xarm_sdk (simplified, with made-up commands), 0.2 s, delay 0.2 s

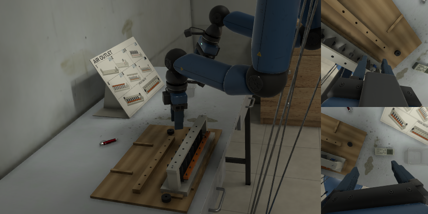R 407 -225 217, 42 -1 -91, 48 -85 23, 94. L 419 29 116, 11 -8 -99, 50 -86 12, 44. Base. Camera 40 1060 645, 36 -85 -39, -93 -34 -10
right.set_servo_cartesian([406.9, -225.4, 216.9, 165.9, -20.6, 34.5])
right.set_gripper_position(850)
left.set_servo_cartesian([419.0, 28.6, 115.8, 173.1, -3.2, 30.5])
left.set_gripper_position(394)
base.move(0.0, 0.0, 0.0)

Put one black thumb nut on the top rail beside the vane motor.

right.set_servo_cartesian([406.7, -225.3, 217.1, 165.9, -20.6, 34.5])
left.set_servo_cartesian([457.8, -31.7, 110.9, 174.2, -11.3, -7.1])
base.move(-0.1, 0.0, 0.0)
